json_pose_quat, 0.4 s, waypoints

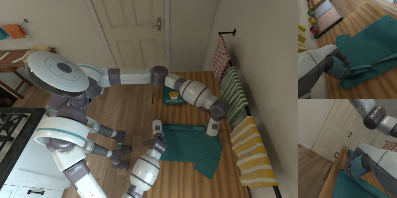R 512 69 838, -1 46 -89, 1 89 46, 0, tips 17 55 151, 26 66 154, 6 68 153. L 871 22 897, 0 39 -92, 0 92 39, 0, tips 21 -53 151, 32 -68 154, 6 -65 152. Base. Camera 610 -421 1886, -14 57 -81, 99 8 -12
{"right": {"position": [0.512, 0.069, 0.838], "rotation": [0.007, -0.002, -0.971, -0.239], "gripper": 0.000, "thumb": [0.017, 0.055, 0.151], "index": [0.026, 0.066, 0.154], "middle": [0.006, 0.068, 0.153]}, "left": {"position": [0.871, 0.022, 0.897], "rotation": [0.002, 0.002, -0.980, -0.198], "gripper": 0.000, "thumb": [0.021, -0.053, 0.151], "index": [0.032, -0.068, 0.154], "middle": [0.006, -0.065, 0.152]}, "base": [0.000, 0.000, 0.000]}

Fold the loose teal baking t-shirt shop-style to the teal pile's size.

{"right": {"position": [0.511, 0.059, 0.829], "rotation": [0.007, -0.001, -0.960, -0.278], "thumb": [0.026, 0.082, 0.137], "index": [0.029, 0.046, 0.144], "middle": [0.006, 0.059, 0.149]}, "left": {"position": [0.870, -0.010, 0.870], "rotation": [-0.002, 0.003, -0.970, -0.242], "thumb": [0.026, -0.080, 0.138], "index": [0.029, -0.049, 0.145], "middle": [0.006, -0.059, 0.149]}}
